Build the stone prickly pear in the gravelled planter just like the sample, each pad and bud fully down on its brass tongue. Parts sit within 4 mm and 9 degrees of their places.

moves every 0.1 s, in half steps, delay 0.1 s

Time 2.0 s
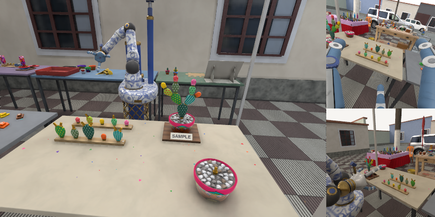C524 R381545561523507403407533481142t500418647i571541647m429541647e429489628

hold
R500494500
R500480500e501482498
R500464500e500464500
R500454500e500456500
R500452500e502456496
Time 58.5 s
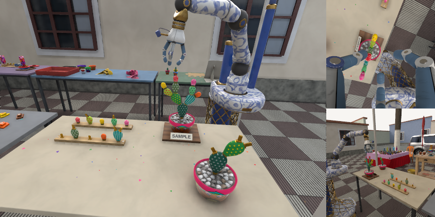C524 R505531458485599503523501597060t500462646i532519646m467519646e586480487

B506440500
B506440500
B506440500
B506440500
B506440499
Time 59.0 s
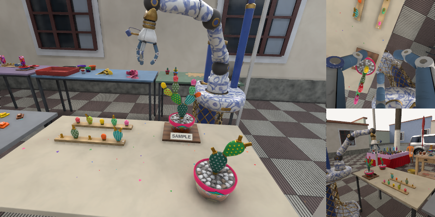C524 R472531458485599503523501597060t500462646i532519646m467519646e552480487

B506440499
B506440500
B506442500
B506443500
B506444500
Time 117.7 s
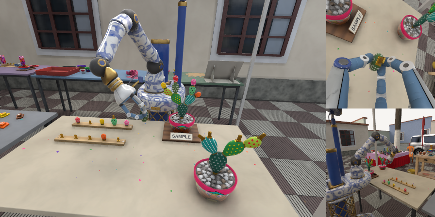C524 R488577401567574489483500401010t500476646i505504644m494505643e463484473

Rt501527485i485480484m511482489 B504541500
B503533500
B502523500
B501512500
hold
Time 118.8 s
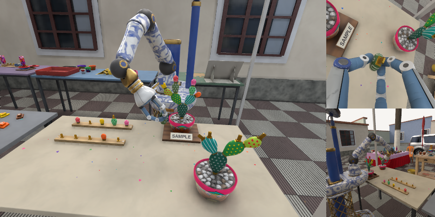C524 R504577397567574489483500401010t500476646i505504644m493505643e478484470

R558472456499502502500
R576466443501504503500
R580460439501504503500t501528484i487480485m508482490
R581458437499504502500
R583460438
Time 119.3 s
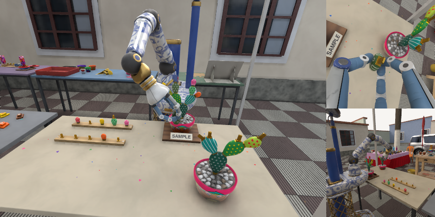C524 R520568384565575488481501402010t500476646i505504644m493505643e488486463

R583460438499504502500
R583460438499504502500
R583458438497504501500t501528484m507481490
R581460437497504501500
R579462438499504502500
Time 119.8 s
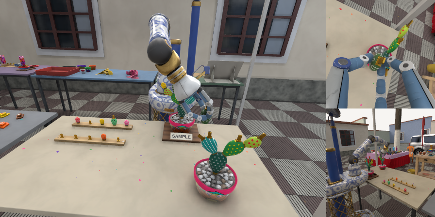C524 R543558366563576486479500402010t500476646i505504644m493505643e501493453

R578464439499504502500
R566478449497504501500
R550494461497504501500
R527512476
R508524489
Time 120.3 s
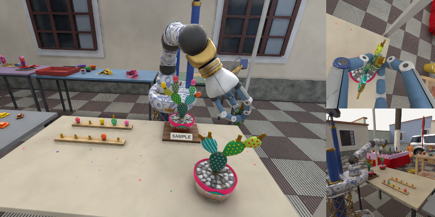C524 R560552353561578484476500403010t500475646i505504644m493505643e512508443

R501518498
hold
hold
hold
R499502497500498500500t501528484m506481491
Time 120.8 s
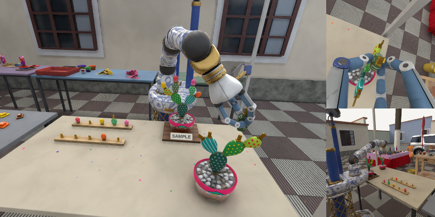C524 R561556352561577484475499403010t500475646i505504644m493505644e512508443

R503504495501496503500
R506506494500496504500
R505506496500498504500
R501506498501498503500
R500508500
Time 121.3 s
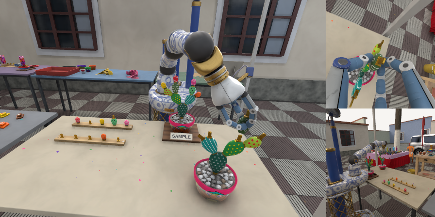C524 R562557351559579485478499402010t500475645i505504644m493505644e514515440

R500508500
R499508502
R498508499
R498508499
R499506502
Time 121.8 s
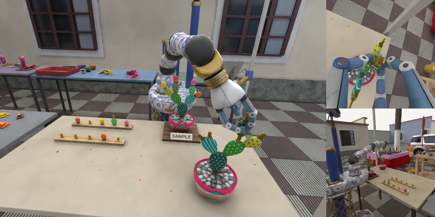C524 R561560351559579486478499402010t500475645i505504644m493505644e514515440

hold
hold
hold
R500504500
R498510499
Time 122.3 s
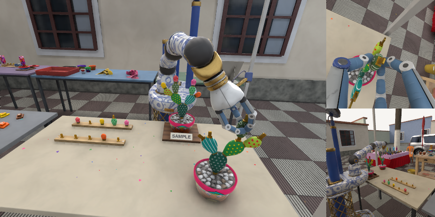C524 R561561351559579486478499402010t500475645i505504644m493505644e513514440

R497514501
R499514502
R499508502
R498506499
hold
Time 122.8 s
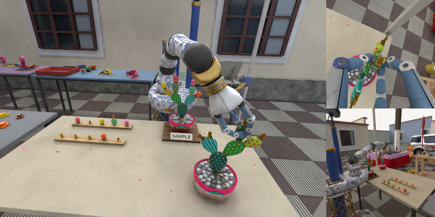C524 R561564351560579486478499402010t500475645i505504644m493505644e513514440

hold
hold
R499502502t500515493i492492494m505492496
R499500502t500500501i499500500m501500500
Rt500499500i501500500m499500500
Rt500499500i501500500m498500500
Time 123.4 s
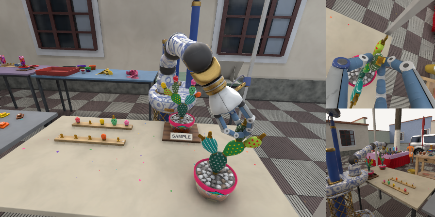C524 R561563351560579486478499402014t500473646i507505645m493506644e513514441

Rt500499499i502500499m498500500
Rt500498499i502501499m497501499
Rt500491500i514507500m485507501
Rt500484500i523512501m478512502
Rt500486501i522512502m480511503
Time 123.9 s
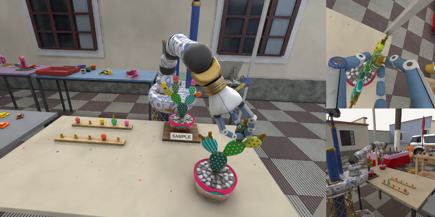C524 R561564351559579486478499402037t500464646i518511645m480512645e513514441

Rt500493501
R497496501t500500501i507504501m494503501
R487482502t500503500
R474466506t500504500
R462460516t500504500
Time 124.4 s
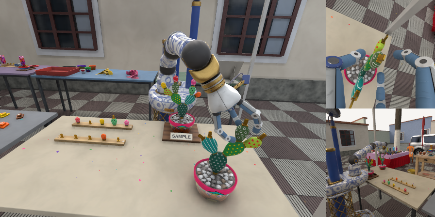C524 R558560351559579486478499402061t500459647i532519647m468518647e511512441

R456464527
R442468541502498501500
R429474557
R420484566502498501500
R416490568502496501500
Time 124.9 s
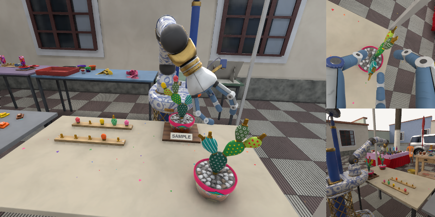C524 R541552364559579486479499402059t500462647i532519647m468518647e501493454

R415496570
R415498570502496501500
R415498570503496504500
R415500570503496504500
R415502570
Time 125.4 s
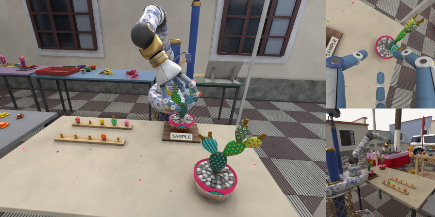C524 R518552383559580488482499402059t500462647i532519647m468518647e491480469

R415504570502496501500
R416510568504496502500
R416516568504496502500
R416524568502496501500
R417530567502496501500
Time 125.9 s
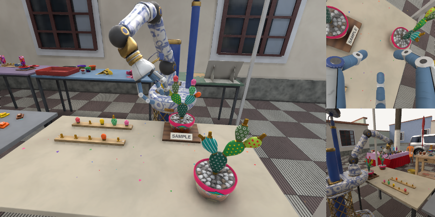C524 R495555402558580490485499401059t500462647i532519647m468518647e485475480

R420536566504496502500
R423542563503496504500
R424548562
R425552560502496501500
R427554561502496501500
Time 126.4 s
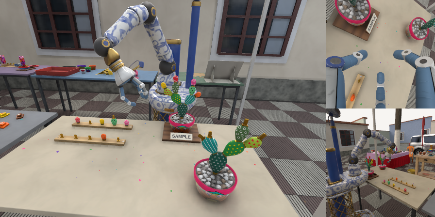C524 R474567420558581492488499401059t500462647i532519647m468518647e477476484

R428556559
R430556560501498503500
R429556562503496504500
R428556559
R428556559501498503500
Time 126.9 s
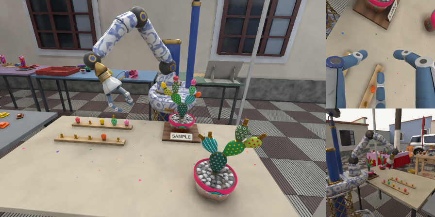C524 R454583437557582494490500400059t500462647i532519647m468518647e465482485

R430556560501498503500
R430554560
R435550554502498501500
R443544547502496501500
R458534536501498503500
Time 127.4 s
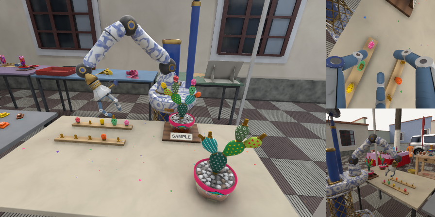C524 R436597452557582496492500400059t500462647i532519647m468518647e452492487

R471522525
R484512512
hold
hold
hold
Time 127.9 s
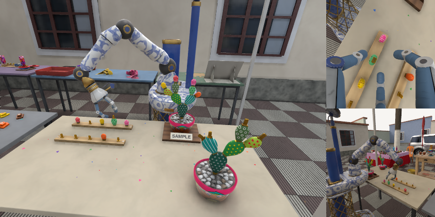C524 R432601455556583496492500400059t500462647i532519647m468518647e450494487

R500520500502498501500t500505500i496497500m505498500
R500542500
R501550498t500505500i496497500m505497500
R499548497t500505500i496498500m504497500
R498542499t500505500i496498500m504497500
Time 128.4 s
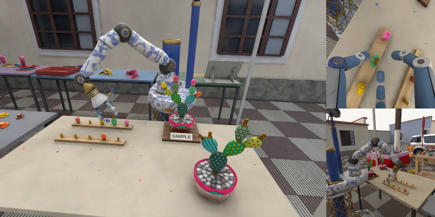C524 R432611455556583497493501400047t500468647i528516647m473516647e446500485

R500534500t500505500i496498500m505497500
R502518501t500505500i496498500m505497500
R500506500t500505500i496498500m505497500
Rt500505500i496498500m505497500
Rt500505500i496498500m505497500
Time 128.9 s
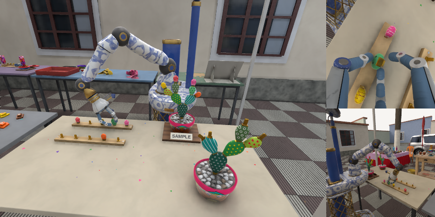C524 R432615455556583497493501400033t500475647i522513647m480511647e444503484

Rt500500499i496498500m505497500
Rt500499499i496497500m505497500
Ri496497500m505497500
Ri496497500m505497500
Ri496498500m505497500
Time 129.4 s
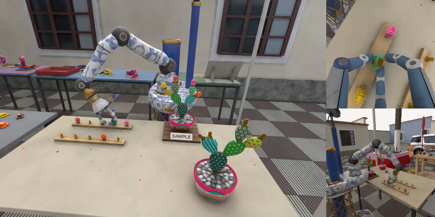C524 R432615455556583497493501400024t500474646i517509647m487508647e445503484

Ri495498500m501499499
Ri495498500
Ri495497500m500500499
Ri495497500
Ri495497500
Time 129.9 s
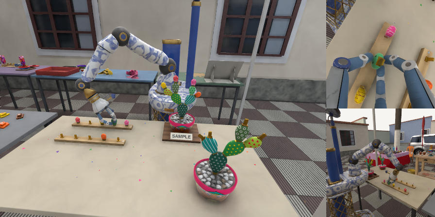C524 R432615455556583497493501400019t500474646i511506647m487507647e445503484

Rt500505498i494496496m507496496
Rt500515494i483489487m519489488
Rt500524489i474484478m528484479
Rt500526487i475483478m525483479
Rt500523489i478484482m519485484
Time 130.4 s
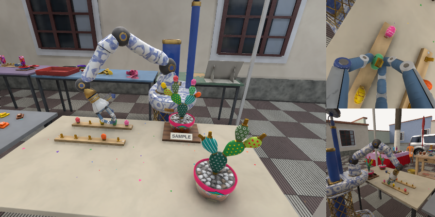C524 R432615455556583497493501400010t500476646i506505645m496506643e445503484

Rt500518492i483487487m514488489
R499496502
R500482500i483487487
R500468500t500520490i481485484m517486486
R501460498t500519491i482485486m515487488
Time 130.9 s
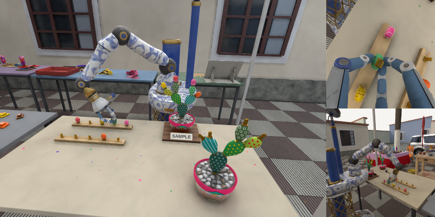C524 R432612455556583496493500400010t500476646i506506645m496506643e446501485

R505460496t500518492i481488486m514488489
R515462485
R529468475501502498500
R548468457t500520491i479486483m516486487
R561466442500502500500t500522489i476484480m519485484
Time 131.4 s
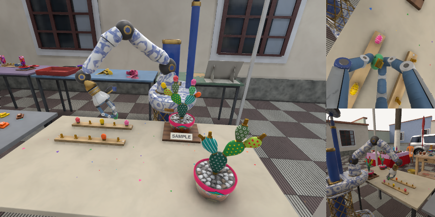C524 R438602449556583496492501400010t500476646i506506645m496506643e452494484

R571466436500504500500t500518492i482487486m514488489
R574464433
R573462430500504500500
R574462429t500520491i479486483m517487487
R575462431499504497500t500523489i476485480m519485484
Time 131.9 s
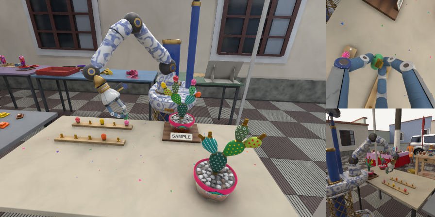C524 R458592430555583495489502401010t500476646i506505645m496506643e464486479

R575462431499504497500t500525487i474483477m521484481
R575462431
R575462431500504500500
R573462430
R572462432498504499500
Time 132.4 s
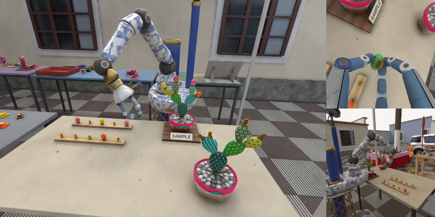C524 R479582411555583494486502401010t500476646i506505645m496506643e475483474

R575462431499504497500
R575462431499504497500
R575464431498504499500
R574464433498504499500
R574462433500504500500
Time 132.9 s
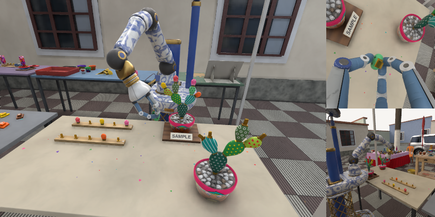C524 R500572392556583492483502402010t500476646i506505645m496506643e484484468

R575462431500504500500
R575462431498504499500
R575462431498504499500
R575462431498504499500
R575464431498504499500
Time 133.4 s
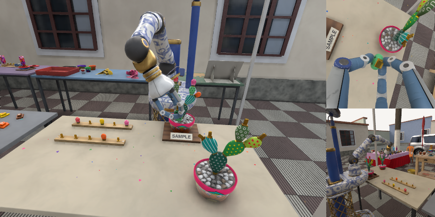C524 R520561373555583491480503402010t500476646i506505645m496506643e493490458

R572464432498504499500
R570466437498504499500
R560482446
R547498459498502499500
R527514476
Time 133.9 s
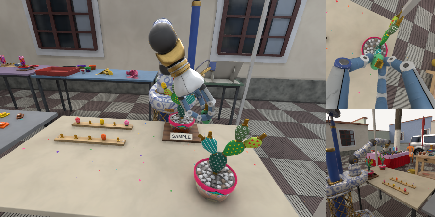C524 R538555358555583490477503403010t500476646i506505645m496506643e503504446

R510524490
R501516498
hold
Rt500522489i477485480m519485484
Rt500517492i482488486m514488489
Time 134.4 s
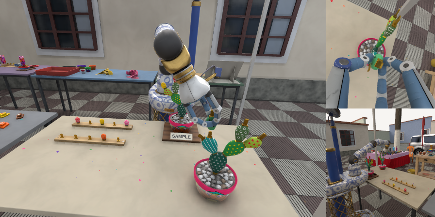C524 R539559356555583489477503403010t500476646i506505645m496506643e503506445

R498500499
R498504499501502503500
R497506496501502507500t500518492
R499506497
R500508500
R500508500
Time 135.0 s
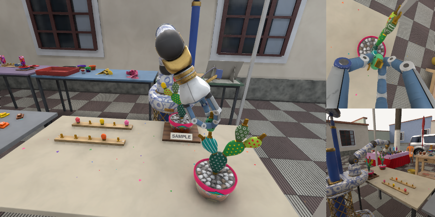C524 R539560356553584489476502403010t500476646i506505645m496506643e504506444

R502508501
R502510501
R500508500
R500504500
hold
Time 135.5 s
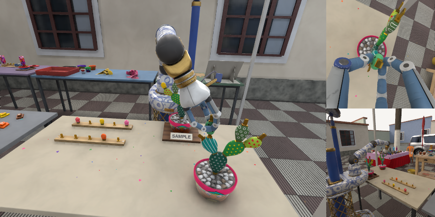C524 R539563356553584489476502403010t500476646i506505645m496506643e504506444

hold
hold
hold
R500506500
R500512500
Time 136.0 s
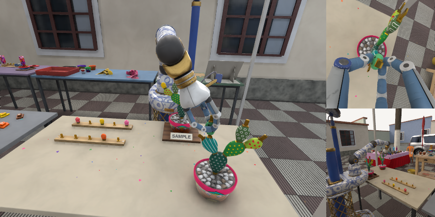C524 R539563356553584489476502403010t500476646i506505645m496506643e504506444

R500514500
R500512500
R500508500
R499506502
R502506501t500520491i479486483m516487487
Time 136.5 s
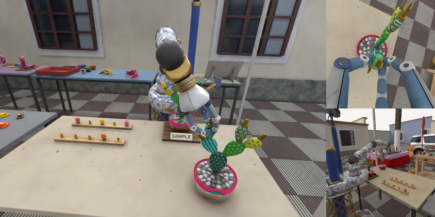C524 R539566356553584489476502403010t500476646i506505645m496506643e504507444

Rt500523489i476485480m519485484
Rt500525487i474483477m521484481
hold
Rt500519491i480487484m516487487
Rt500507498i492495496m506495497
R500504500t500499500i501500500m499500500
Rt500499500i501501500m499501500
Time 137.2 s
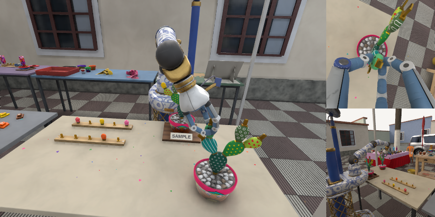C524 R539566356553584489476502403011t500475646i507505646m496506643e504506444

Rt500499500i501501500m498501500
Rt500498500i501501500m498501500
R500498500t500494500i506503500m493503501
Rt500487500i516509500m480509502
Rt500484500i521511500m476510502
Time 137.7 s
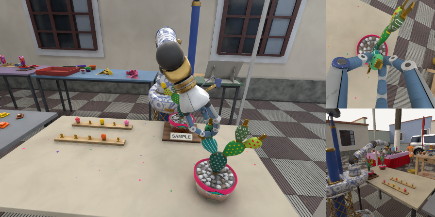C524 R539566356553584489476502403022t500470646i512508646m491509644e504507444

Rt500489500i518509501m480508502
Rt500496500
R499496502t500503500i501500500m499500501
R489480503t500510500
R476466507t500503499i495497498m505497499
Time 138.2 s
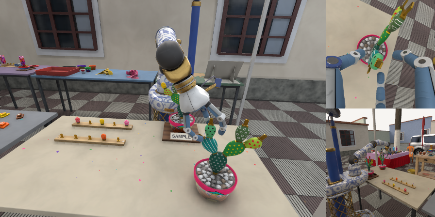C524 R539565356553584489476502403058t500459647i530518647m469518646e503506444

R460474515t500511497i484491495m516491495
R448490522500498500500t500503500i500500501m500499500
R436512536500496500500t500507499i495497499m505497498
R424532548500496500500t500499502i508504503m493504503
R418540556500496500500m495503502e462466532
